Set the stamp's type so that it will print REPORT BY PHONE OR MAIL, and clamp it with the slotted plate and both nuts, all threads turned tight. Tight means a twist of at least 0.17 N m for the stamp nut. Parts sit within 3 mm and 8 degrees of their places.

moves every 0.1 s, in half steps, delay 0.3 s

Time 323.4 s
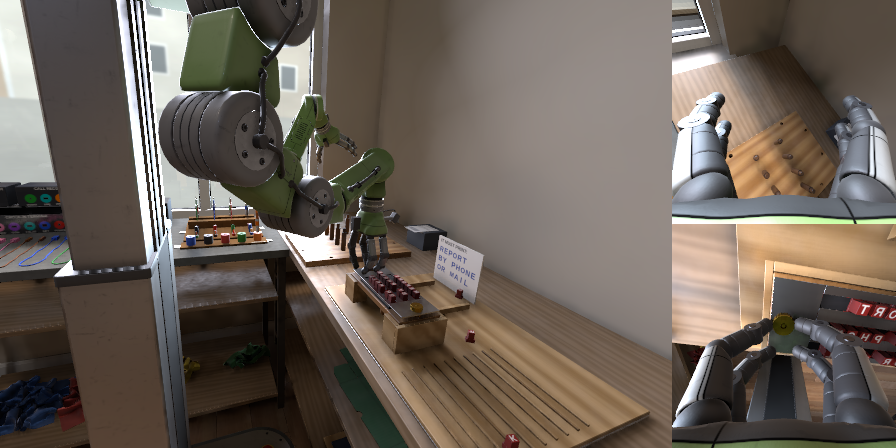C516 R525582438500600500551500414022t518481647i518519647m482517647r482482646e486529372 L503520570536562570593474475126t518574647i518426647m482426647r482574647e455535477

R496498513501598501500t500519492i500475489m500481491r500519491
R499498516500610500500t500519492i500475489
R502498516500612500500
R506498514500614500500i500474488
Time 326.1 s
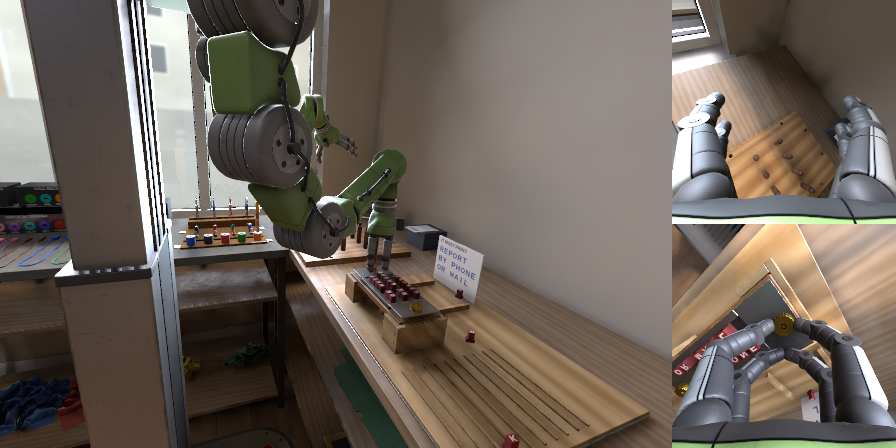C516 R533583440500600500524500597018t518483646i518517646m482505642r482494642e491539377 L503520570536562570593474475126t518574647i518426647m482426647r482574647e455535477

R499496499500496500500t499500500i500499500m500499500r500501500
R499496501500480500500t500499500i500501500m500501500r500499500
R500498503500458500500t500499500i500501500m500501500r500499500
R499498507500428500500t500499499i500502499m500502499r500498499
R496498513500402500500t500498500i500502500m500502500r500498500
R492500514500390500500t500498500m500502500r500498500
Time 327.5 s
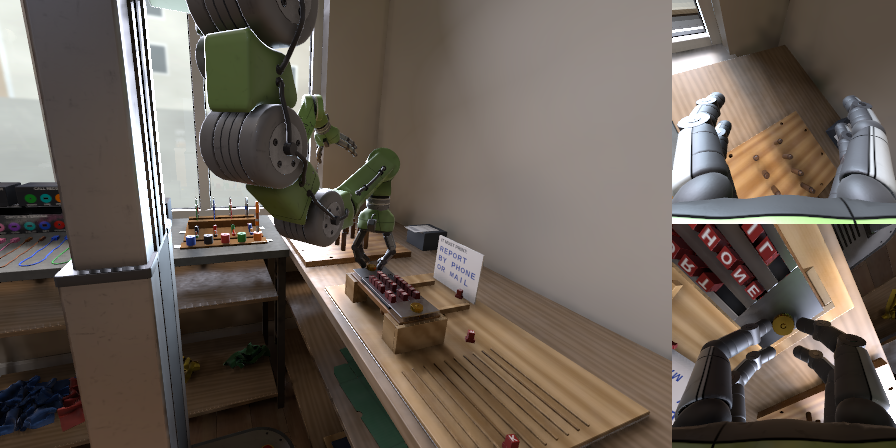C516 R529582445500600500401500516027t518478646i518521646m482519645r482481645e491535380 L503520570536562570593474475126t518574647i518426647m482426647r482574647e455535477

R484498488500388500500r500499500
R487498485501388499500m500501500
R490500482501388499500
R494500480500390500500
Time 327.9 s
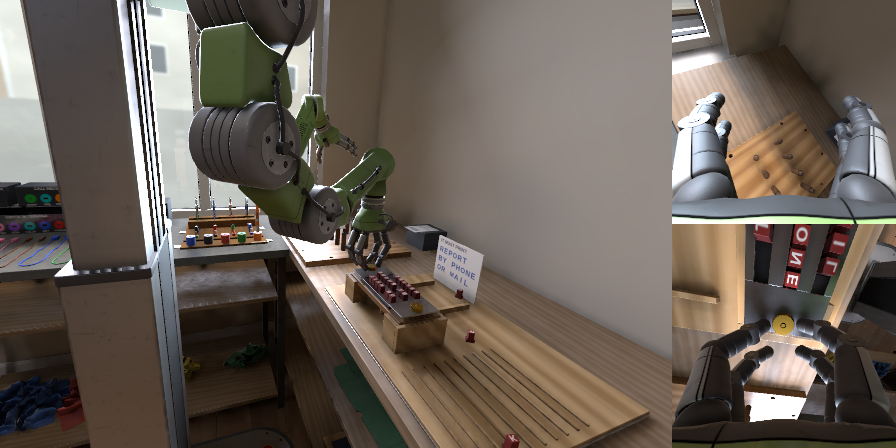C516 R526582444500600500422500437028t519478646i518521646m482521646r482479646e489534378 L503520570536562570593474475126t518574647i518426647m482426647r482574647e455535477

R498498482500388500500
R501498482500388500500
R502500483500396500500
R503500489500434500500
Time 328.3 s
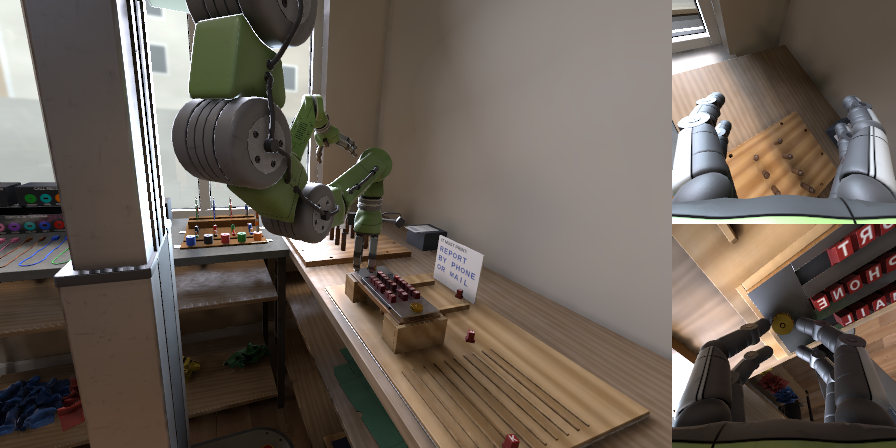C516 R524582441500600500493500400028t519478646i518522646m482522646r482478646e487532374 L503520570536562570593474475126t518574647i518426647m482426647r482574647e455535477

R500498494500476500500
hold
hold
Rt500502500i500498500m500498500r500503500
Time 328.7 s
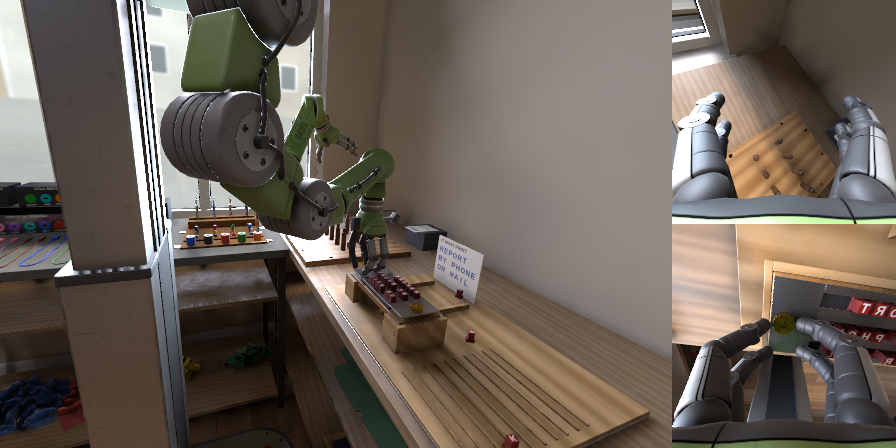C516 R525582438500600500551500414028t519478646i518522646m482522646r482478646e486530372 L503520570536562570593474475126t518574647i518426647m482426647r482574647e455535477

R500498497500502500500t500504500i500495500m500496500r500505500
Rt500504500m500496500
R499500499500504500500t500504500i500495500m500496500r500505500
R497500500500516500500t500501500i500499500m500498500r500501500
R497500503500534500500t500507498i500489496m500491497r500509497
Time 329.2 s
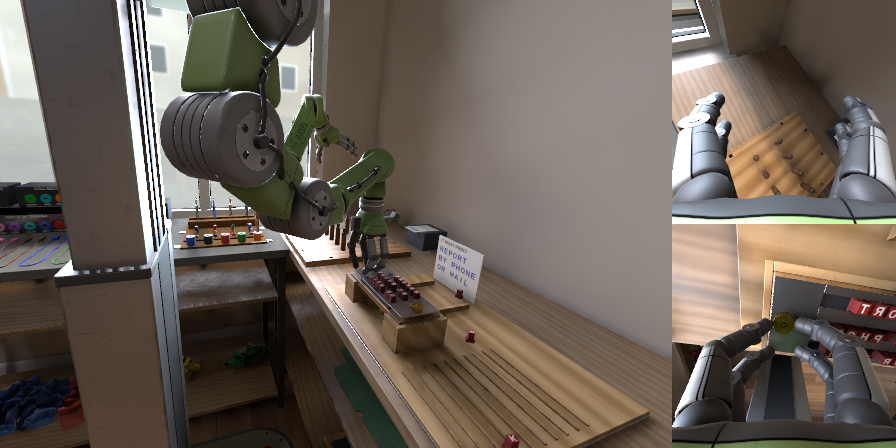C516 R525582438500600500551500414023t519480646i518519647m482520646r482481647e486530372 L503520570536562570593474475126t518574647i518426647m482426647r482574647e455535477

R496500507500568500500t500513494i500479491m500483492r500518492e502496507 Le500502500
R496500513500598500500t500518492i500473487m500477489r500523488
R499498516500610500500m500484492r500516491
R502498516501612499500t500518492i500474488m500487494r500513493
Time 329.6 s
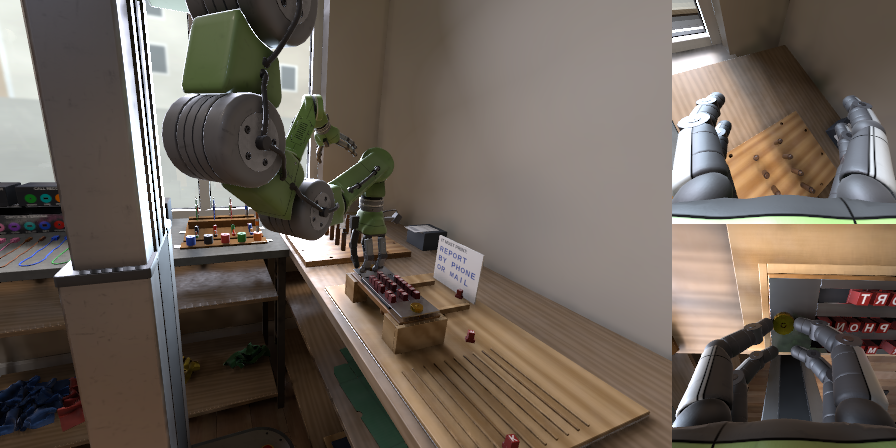C516 R525582439500600500540500408022t519481647i518519647m482516646r482485646e486530373 L503520570536562570593474475126t518574647i518426647m482426647r482574647e455535477

R505498513501612499500r500513494
R509496511500614500500
R513498510500614500500
R513498507500614500500
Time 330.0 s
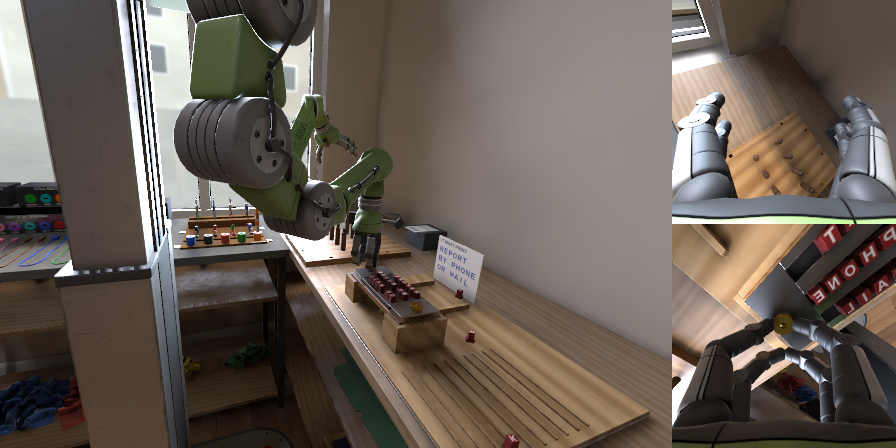C516 R525582443500600500455500410018t518483646i518517646m482506641r482495641e487531375 L503520570536562570593474475126t518574647i518426647m482426647r482574647e455535477

R514496503500614500500
R517496500501612499500
R517498497501614499500
R515498493500614500500
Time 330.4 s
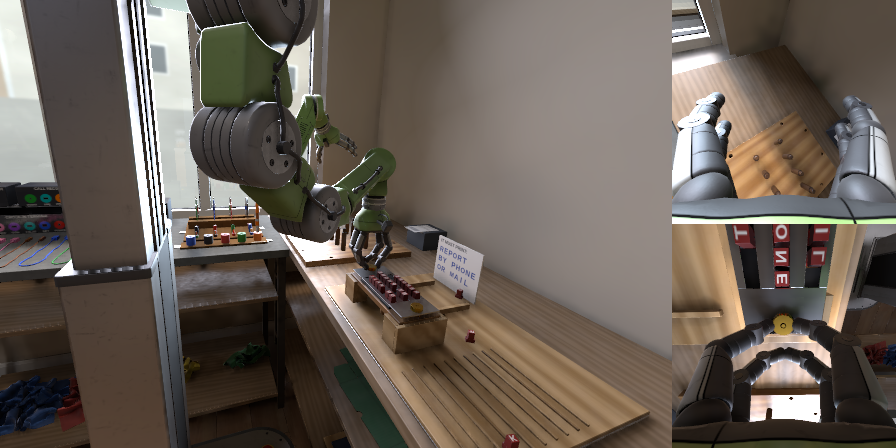C516 R527582445500600499404500473018t518483646i518517646m482506642r482495642e490533379 L503520570536562570593474475126t518574647i518426647m482426647r482574647e455535477

R514496488500612500500
R511498486500612500500
R510498484500614500500
R507496481500614500500
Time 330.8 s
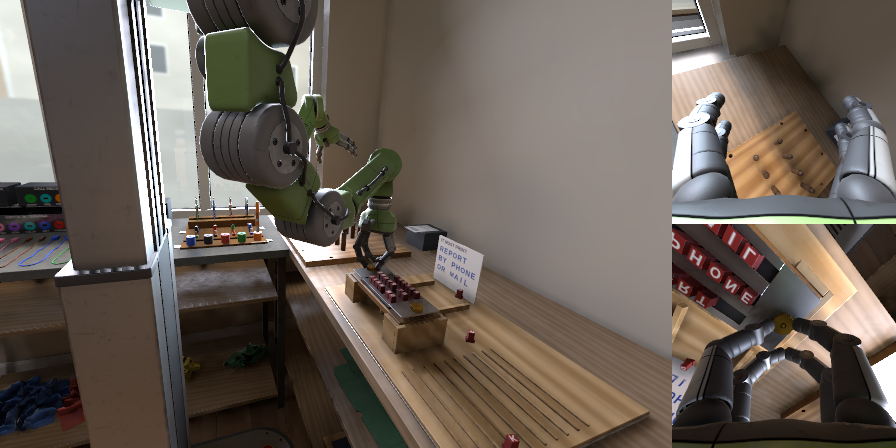C516 R531582444500600500416500554018t518483646i518517646m482506642r482495642e491535380 L503520570536562570593474475126t518574647i518426647m482426647r482574647e455535477

R502496480500612500500
R498498482500604500500
R498498487500568500500
hold
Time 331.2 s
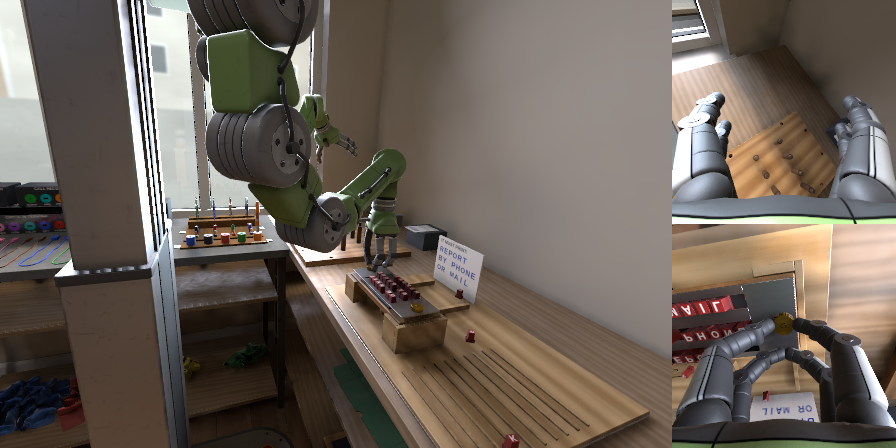C516 R533582441500600500484500599018t518483646i518517646m482506642r482495642e492537379 L503520570536562570593474475126t518574647i518426647m482426647r482574647e455535477

hold
hold
Rt500509497i500486495m500493497r500507497
R499496499501494501500t500501500i500499500m500499500r500501500
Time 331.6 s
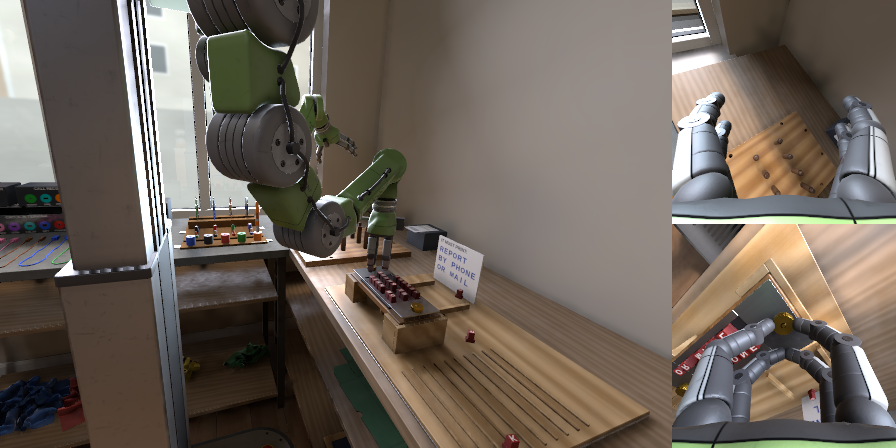C516 R533582440500600500524500597018t518483646i518517646m482506642r482495642e491539377 L503520570536562570593474475126t518574647i518426647m482426647r482574647e455535477

R499498501501478501500t500499500i500501500m500501500r500499500
R499498504500458500500t500499500i500501500m500501500r500499500
R499498510500430500500t500498499i500501499m500502499r500498499
R497498511500406500500t500498500i500502500m500502500r500498500
R493498513501394499500t500498500i500502500m500502500r500498500
